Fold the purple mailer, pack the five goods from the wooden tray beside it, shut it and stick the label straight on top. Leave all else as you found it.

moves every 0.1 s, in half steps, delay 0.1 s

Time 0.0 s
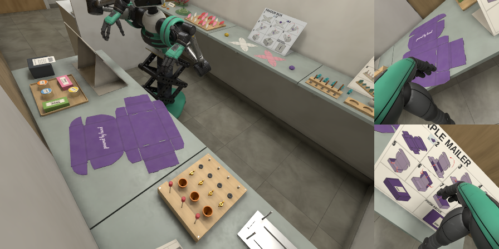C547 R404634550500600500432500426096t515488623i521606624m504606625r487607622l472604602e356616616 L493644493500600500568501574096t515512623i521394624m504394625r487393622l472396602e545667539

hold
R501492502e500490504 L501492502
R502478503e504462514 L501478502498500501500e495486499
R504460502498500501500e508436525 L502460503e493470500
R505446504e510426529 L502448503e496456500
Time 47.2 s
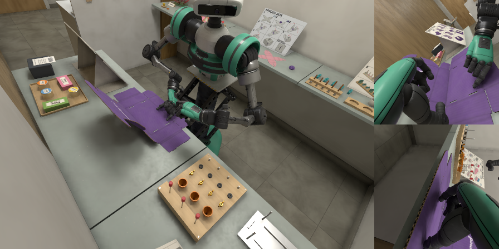C547 R490687441439563452560498420057t508497625i511595625m506543573r490540565l479540558e458658554 L512654407453585523566551444030t516484607i516421608m506457574r490460566l479461560e607662424

hold
hold
R496512500
R496506500
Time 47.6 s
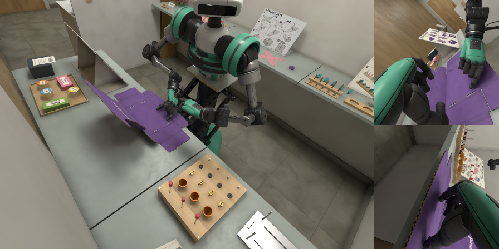C547 R490687441439563452560498420057t508497625i511595625m506543573r490540565l479540558e458658554 L513653408452585522561550439030t516484607i516421608m506457574r490460566l479461560e607662424

R500506496506502499500
R503506489504504500500
R509508476503510501500
R515508466503516501500 L500500500
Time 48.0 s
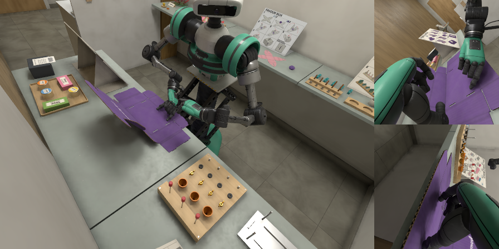C547 R490686440438564454560499420059t511495624i512595625m506543573r490540565l479540558e459658552 L512654408452585522561550439030t516484607i516421608m506457574r490460566l479461560e607662424

R518508459504520500500
R517508458504522500500
R517508458502520499500
R518510459502520499500
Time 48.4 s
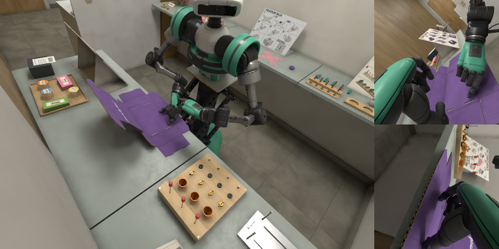C547 R494686433433564462549499413060t511495624i512596625m506543573r490540565l479540558e466665541 L512653408452585522561550439030t516484607i516421608m506457574r490460566l479461560e607662424

R518510459503520501500
R517510462504518500500
R512510470504514500500
R507510480502510499500
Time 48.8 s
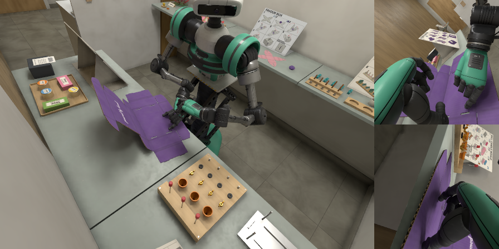C547 R497686425428564471537499407060t511495624i512595625m506543573r490540565l479540558e475668530 L512653408452585522561550439030t516484607i516421608m506457574r490460566l479461560e607662424

R503510489
hold
R499508498504500500500
hold
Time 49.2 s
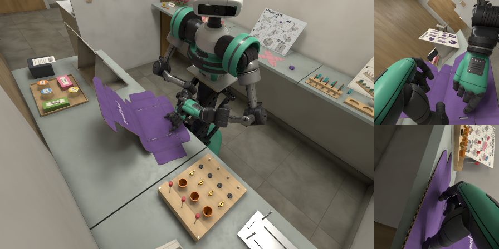C547 R499686423427564474532499405060t510494624i512596625m506543573r490540565l479540558e478669526 L512653408452585522561550439030t516484607i516421608m506457574r490460566l479461560e607662424

hold
R490486506504494495500
R474462515507488489500e460484512
R438442525513488474500e438472525
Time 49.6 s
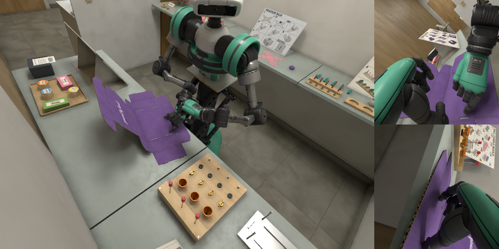C547 R498685423428565474534500406060t512495625i514597625m506543573r490540565l479540558e477669527 L512654408452585522561550439030t516484607i516421608m506457574r490460566l479461560e607662424

R406440534520488458500t501500500i500501500m500500501r500500501l500500501e427462538
R389438540523488452500e423454543
R394440537521488453500i500501500m500500501
R433458523514492469500
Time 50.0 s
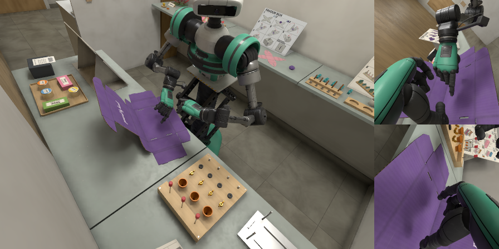C547 R482675430449583477542501409060t515496625i515598625m506543574r490540565l478539559e463662534 L512653408452585522561550439030t516484607i516421608m506457574r490460566l479461560e607662424

R475480508
R497496502501500497500
hold
hold
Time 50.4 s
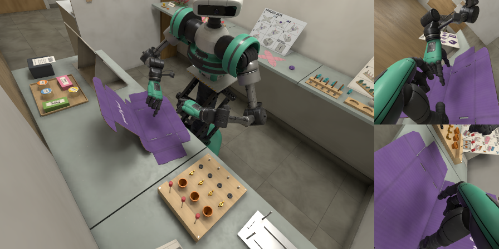C547 R474670433462590481546500411060t515496625i515598625m506543574r490540566l478539559e458658537 L512654408452585522561550439030t516484607i516421608m506457574r490460566l479461560e607662424

hold
B498504497
B494511491
B490519485
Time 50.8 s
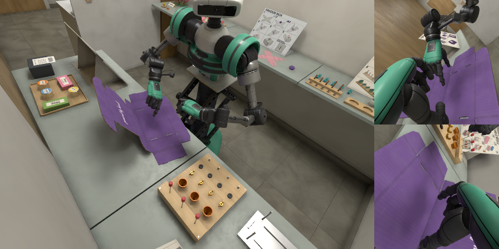C547 R474670433462591481545500411060t515496625i515598625m506543574r490540566l478539559e459658537 L512654408452585522561550439030t516484607i516421608m506457574r490460566l479461560e607662424

L508500498500500500500 B487526479
B484533474
B481538470
B479541468
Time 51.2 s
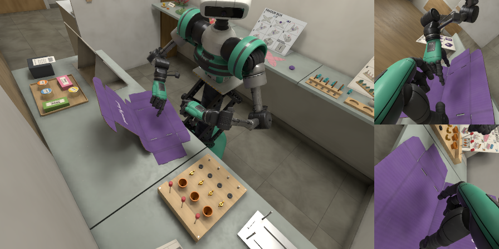C547 R481670433461590483540500408060t515496625i515598625m506543574r490540566l478539559e471658538 L517654406454585525558550435030t516484607i516421608m506457574r490460566l479461560e613662416

B478543466
L500498500 B478544465
B479543466
R499500498 B481540469
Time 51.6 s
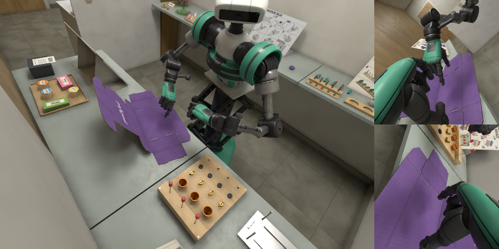C547 R493669433459590487530500404060t515496625i515598625m506543574r490540566l478539559e497658538 L527653402457585530550550429030t516484607i516421608m506457574r490460566l479461560e623662400

B483535473
B485529477
B488521482
B492514489
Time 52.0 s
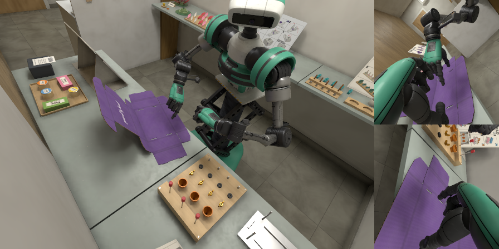C547 R501670431458590490523500403060t515496625i515598625m506543574r490540566l478539559e510658537 L532654398459585533545550426030t516484607i516421608m506457574r490460566l479461560e627662392

B497506495
hold
hold
hold
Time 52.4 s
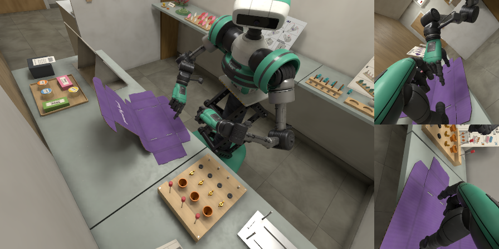C547 R503669431458590491521500402060t515496625i515598625m506543574r490540566l478539559e514658536 L533653398460585534544550425030t516484607i516421608m506457574r490460566l479461560e629662389

hold
hold
hold
hold
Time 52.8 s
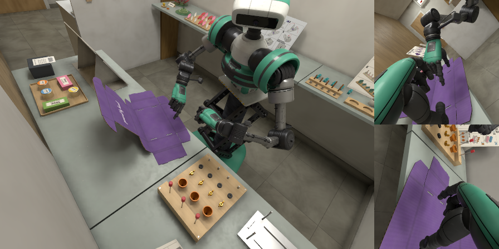C547 R503669431458590491521500402060t515496625i515598625m506543574r490540566l478539559e514658536 L533653398460585534544550425030t516484607i516421608m506457574r490460566l479461560e629662389

R451516503506490483500 L503530524479496508500
R402530507514478464500 L508562544459492517500
R375534509514474457500 L508576558449492520500
R380534508511476456500 L507574559449492520500
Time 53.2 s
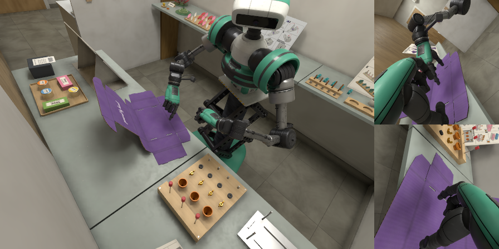C547 R494673432470595494528502404060t515496625i515598625m506543574r490540566l478539559e511654536 L534660402454587520543541420030t516484607i516421608m506457574r490460566l479461560e634664393

R397538507510480462500 L498574564452492521500
R421542504508482470500 L487574573453492523500
R455546503504490484500 L471570584459494524500e530516575
R485544502 L457564593464496526500e508522581
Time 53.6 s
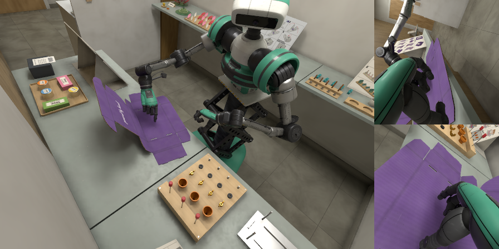C547 R473681433498600499544500410060t515496625i515598625m506543574r490540566l478539559e505646524 L532676414442580487544517412030t516484607i516421608m506457574r490460566l479461560e647665407

R498530504 L447560596469498525500e494526585
R500520504503500501500 L447558596472498523500e486524587
Rt500502500 L444548591478498518500e475524584
L443534585486500511500e462522562
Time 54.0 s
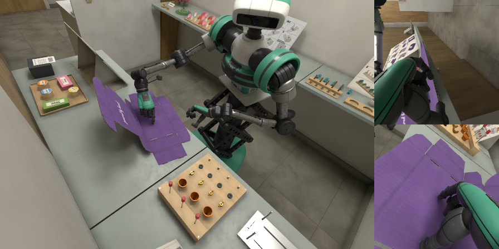C547 R472685433500600500545500411062t514494624i515599625m506543574r490540566l478539559e505646521 L523689432430563468544504411030t516484607i516421608m506457574r490460566l479461560e647670425

L443520577e450520529
Rt500502500 L446514566e446520506
L451510536e447518480
Rt500503501 L457508502e452514461
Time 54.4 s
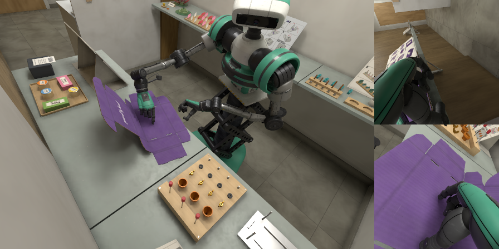C547 R472685433500600500545500411062t515494624i515599625m506543574r490540566l478539559e505645521 L511693448427557463545500411030t516484607i516421608m506457574r490460566l479461560e637675434

Rt501503501i501499501 L459506482e458510460
Ri501498501 L461502481e461506474
L473486486e470504485
Rt502503501 L482466490e476502479
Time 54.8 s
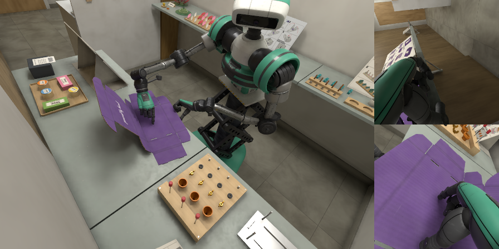C547 R471685433500600500545500411062t512494624i514599625m506543574r490540566l478539559e505646521 L503694447427558464544500410030t516484607i516421608m506457574r490460566l479461560e627677427

Rt504504501 L481458488502498496500e467502471
Rt506504501 L477462485503498494500e458502476
L476464486505498492500t497500500
R501518506t507505501i502497500 L473466486505500492500t496500500
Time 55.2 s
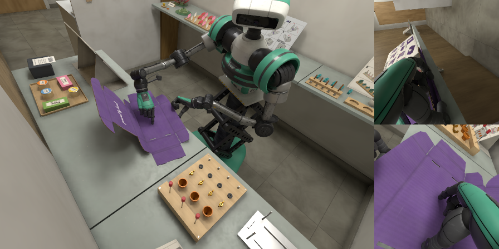C547 R471685433499600500545500411062t511494624i514599625m506543574r490540566l478539559e505646521 L501688446428560464544500410030t519484607i516422608m506457574r490460566l479461560e623677423

Rt508505501 L467466483504500491500m500499501e444498475
Rt509505501i503497500 L461468481504500491500t496500500e435492461
Rt510505502 L457476479504500491500t495500500i499500500e437490468
Rt510505502i502496502 L455486478504500491500m499500500e440490477
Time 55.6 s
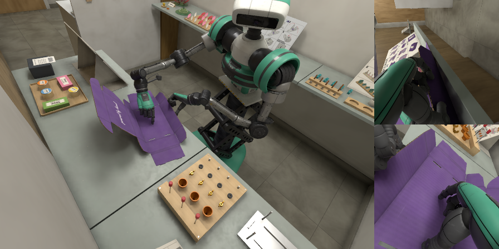C547 R471685433499600500545500411062t511494623i515599624m506543574r490540566l478539559e505646521 L496681443431564466544501410031t517485607i516422607m507456574r490460566l479461560e613677418

Rt511506502 L454494476504500491500e443486473
L454500476502500492500e448482463
Rt511505501i501496501 L457506479503500494500t498499499e458484472
Rt511505501 L463512480501500495500
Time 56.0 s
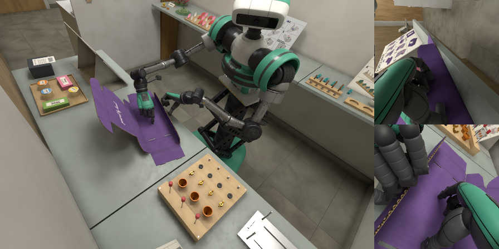C547 R471685433499600500546500411061t513495624i515599625m506543574r490540566l478539559e505645521 L487679439435569468545500410031t516485607i516422608m506456574r490460566l479461560e600673411

Rt511506501i501496501 L470514485m501500500
Ri501496501 L478516490
L486510492t499501500
Ri501495501
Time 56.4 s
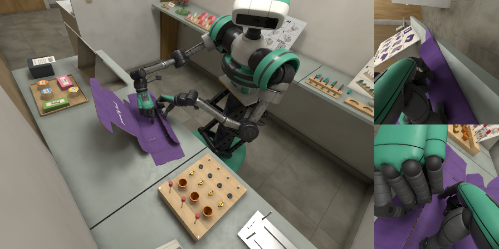C547 R471685433499600500546500411061t515495624i515599625m506543574r490540566l478539559e505645521 L482681437437570468544500410029t514483607i516422607m506456574r490460566l479461560e597672411

hold
Lt501501500i500499501
Lt501502500
Li499498502
L495506496i499498502
Rt508506502i501495501 Lt501502501
L495504496502500499500
L499498498502502499500t502502500i499497502
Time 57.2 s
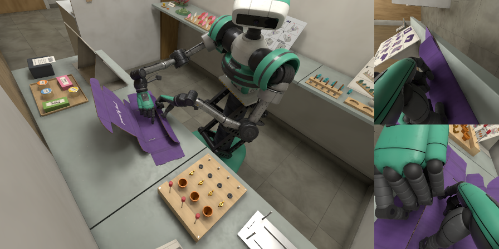C547 R471685433499600500546500411061t516495624i515599625m506543574r490540566l478539559e505645521 L482681437436570468544500410030t514484607i516423607m507456575r490460566l479461560e597672410

Rt507507501i501495501 L505490504500504500500t502502500
L522488513498502504500
L539494519497500506500
Rt505507501i500495501 L545502522497500506500i500501499
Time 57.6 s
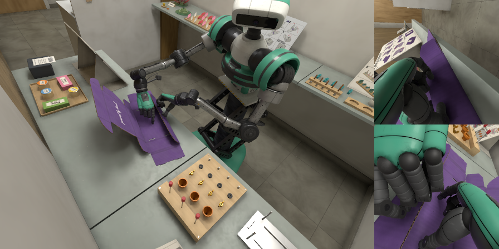C547 R471685433500600500546500411061t517495625i516598625m506543574r490540566l478539559e505645521 L485679439434569469543500410033t517486607i515420609m507456575r490460566l479461560e601673410

L542508520497500506500t499500500
L532514516497500506500t499499500i500501499
Rt505507501 L526518513499500505500i500501499
L519518509498500504500
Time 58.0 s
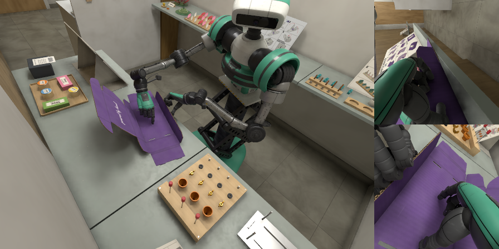C547 R471685433500600500546500411061t516495624i515598625m506543574r490540566l478539559e505645521 L493680442431565468542500409032t516486607i516421608m507456575r490460566l479461560e608675411

L519516501499500503500
L537508464505500497500e544492476
Rt504507501 L559500426510500489500e563476445
Rt504507501 L571496405512502486500e572462425
